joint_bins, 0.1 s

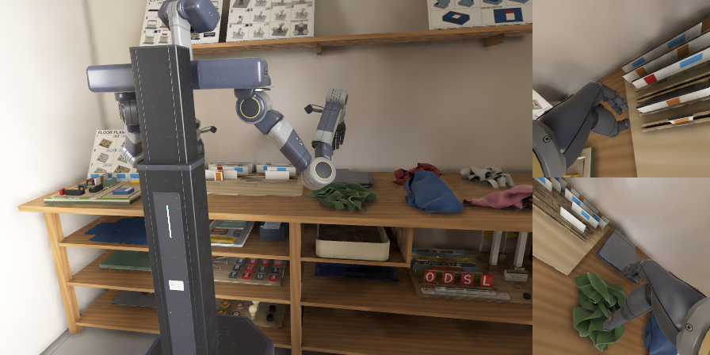R joints 94 47 -43 110 61 -103 -15, 352 -462 223, 0 0 -100, 100 0 0, 96, tips 15 -12 123, 21 106 124, 4 106 125, -13 107 122, -28 104 102. L joints 33 51 -61 83 19 -82 45, 607 199 118, 0 0 -100, -97 -25 0, 14, tips 15 -32 124, 24 -61 126, 6 -62 125, -10 -40 66, -21 -39 59. Torso joints 556. Base. Camera -1003 -441 477, 95 17 -26, 17 -98 -3

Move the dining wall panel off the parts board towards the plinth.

128 128 128 128 128 128 128 255 128 128 128 128 128 128 128 128 128 128 128 128 128 128 128 117 132 128 120 132 135 124 38 128 128 128 128 128 128 128 128 128 128 128 128 128 128 128 128 128 128 128
